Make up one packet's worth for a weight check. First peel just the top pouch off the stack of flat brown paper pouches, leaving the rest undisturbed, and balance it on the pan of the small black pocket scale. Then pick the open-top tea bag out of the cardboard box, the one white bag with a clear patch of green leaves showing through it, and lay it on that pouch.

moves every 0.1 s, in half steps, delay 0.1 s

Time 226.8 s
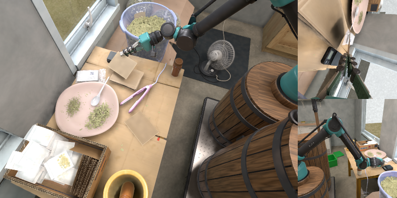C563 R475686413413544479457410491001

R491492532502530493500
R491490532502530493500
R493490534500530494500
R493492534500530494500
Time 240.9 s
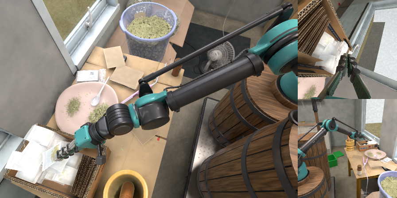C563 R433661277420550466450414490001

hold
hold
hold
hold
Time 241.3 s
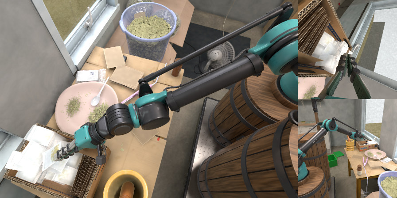C563 R433661277420550466450414490001

hold
hold
hold
hold
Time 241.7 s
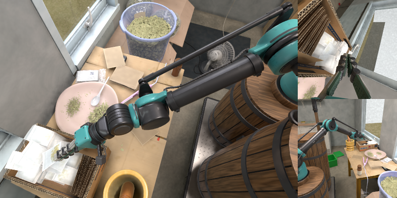C563 R433661277420550466450414490001

hold
hold
hold
hold
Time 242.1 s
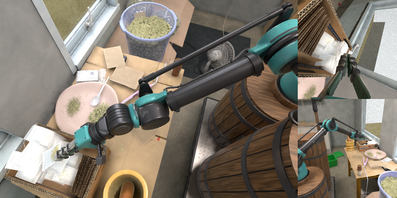C563 R433661277420550466450414490001

R506498519501506501500
R511500542501512501500
R517500566503520500500
R520500585506526500500
R523500597507532499500
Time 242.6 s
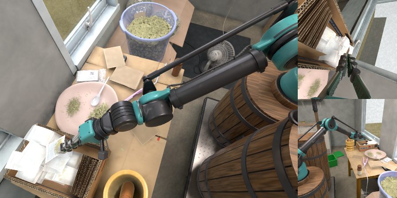C563 R434662285418550473450414493001

R525502605507536499500
R526504606506536500500
R526504606506536500500
R526506606506538500500
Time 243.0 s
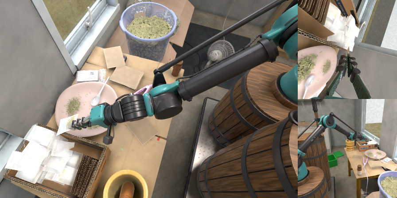C563 R440662307414551496449414502001

R526508606506538500500
R524512607503538500500
R526514606503538500500
R526516603503538500500
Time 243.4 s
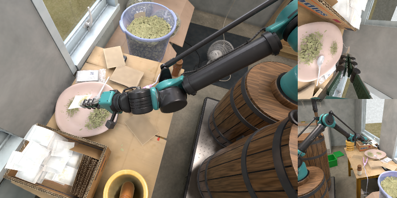C563 R445665330416550520451414513001

R526518603503540500500
R525518605501540499500
R525518605503538500500
R527520605504538502500
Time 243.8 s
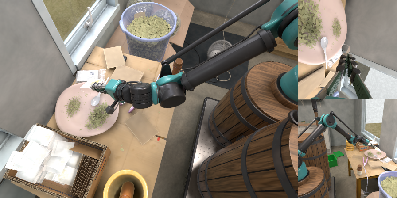C563 R451669352425550543457413525001

R527522605506538500500
R526522603506538500500
R527522605506538500500
R527522602508536500500
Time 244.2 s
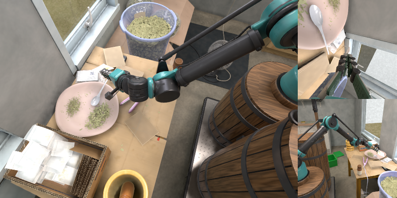C563 R457674374439547563465412532001

R527524602508536500500
R523528597508534500500
R517530590508530500500
R502538568506522500500
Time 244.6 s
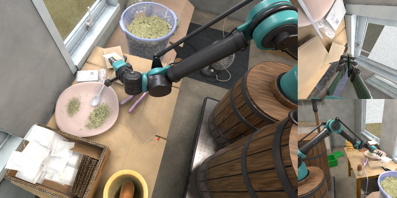C563 R462679396456543579474410535001

R489546545503514500500
R483546523
R484544509
R491536502
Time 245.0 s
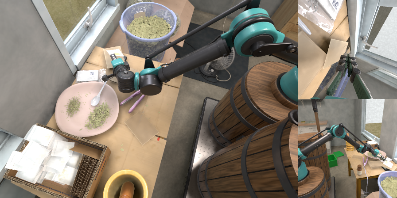C563 R461689407466541585478409535001

R499526499500500500512
R502512496
hold
R501498499
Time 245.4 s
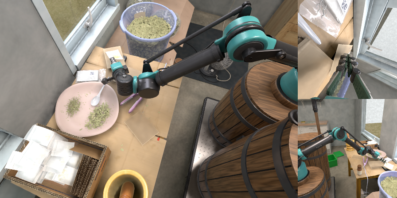C563 R459695407466541585478409535001

hold
hold
hold
hold
R508496488
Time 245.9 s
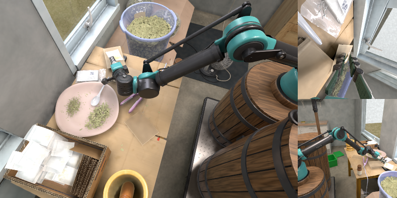C563 R459695407466541585478409535014

R513494475
R514484465496498498500
R514470465492496497500
R516452467487494495500
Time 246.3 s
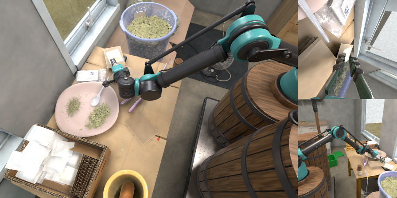C563 R462693401465543583477410537014

R513442469486494494500
R510450478487496495500
R508466485490496495500
R505480493
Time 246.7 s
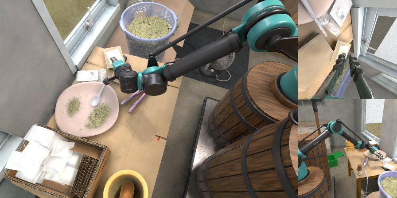C563 R464683396464552578472415544014

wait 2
R501498499
R503496497500500500540
R505486493500500500540
R506474486500500500540
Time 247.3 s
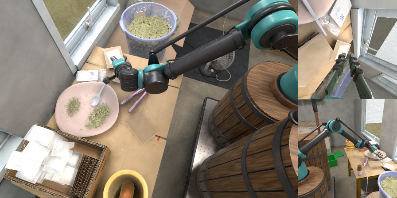C563 R464681395464553577471415545014

R508460479500500500540
R511454476500500500540
R509458481500500500540
R506470486501500501536
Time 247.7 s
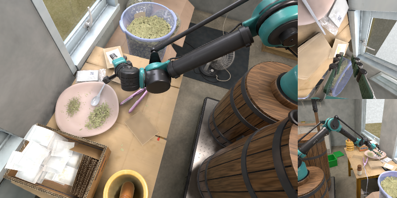C563 R466674391464553577471416545034

R505484493
R503494497
hold
hold
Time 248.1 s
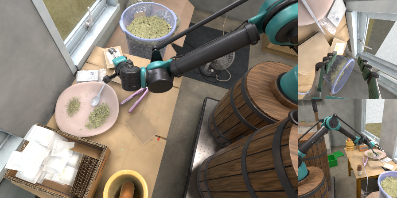C563 R466670390464553577471415545070

hold
hold
hold
hold
